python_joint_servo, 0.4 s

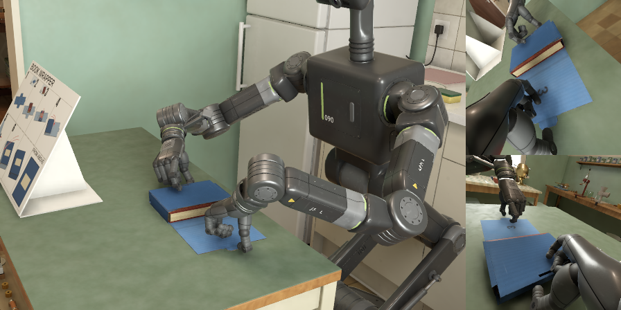R joints 54 37 -41 99 80 -55 3, 541 -64 21, -8 51 -86, 74 60 28, 33, tips 16 14 109, 15 80 111, 7 44 74, -10 40 66, -22 39 60. L joints 64 31 -32 77 81 -93 -55, 570 189 3, 0 0 -100, -12 99 0, 28, tips 16 -17 107, 16 -77 108, 6 -43 74, -10 -40 66, -21 -39 60. Torso joints 176. Base. Camera 1144 1033 589, -52 -78 -35, -84 54 5
right.servo_j([0.943, 0.648, -0.714, 1.735, 1.401, -0.961, 0.055])
right.gripper.move(0.033)
right.move_thumb(0.016, 0.014, 0.109)
right.move_index(0.015, 0.080, 0.111)
right.move_middle(0.007, 0.044, 0.074)
right.move_ring(-0.010, 0.040, 0.066)
right.move_little(-0.022, 0.039, 0.060)
left.servo_j([1.113, 0.540, -0.560, 1.342, 1.411, -1.629, -0.953])
left.gripper.move(0.028)
left.move_thumb(0.016, -0.017, 0.107)
left.move_index(0.016, -0.077, 0.108)
left.move_middle(0.006, -0.043, 0.074)
left.move_ring(-0.010, -0.040, 0.066)
left.move_little(-0.021, -0.039, 0.060)
torso.move(0.176)
base.move(0.000, 0.000, 0.000)

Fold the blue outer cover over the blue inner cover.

right.servo_j([0.943, 0.648, -0.715, 1.734, 1.399, -0.963, 0.056])
right.move_thumb(0.016, 0.013, 0.109)
right.move_index(0.015, 0.079, 0.111)
right.move_ring(-0.010, 0.040, 0.065)
right.move_little(-0.021, 0.039, 0.059)
left.servo_j([1.091, 0.541, -0.543, 1.332, 1.429, -1.608, -0.986])
